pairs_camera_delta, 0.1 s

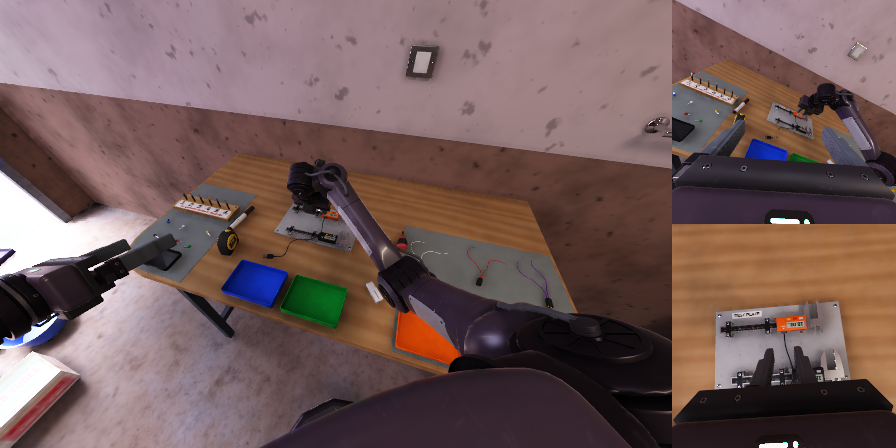R -55 -48 749, 13 30 95, 96 21 -20, 28. L -315 34 362, 30 -40 87, 93 -10 -36, 110. Camera 609, 0 -70 -72

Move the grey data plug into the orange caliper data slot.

R: position x=-1 y=-3 z=-9 rotation rx=-0.1 ry=+0.2 rz=-0.1 | L: position x=+0 y=+0 z=+0 rotation rx=+0.0 ry=-0.1 rz=+0.0
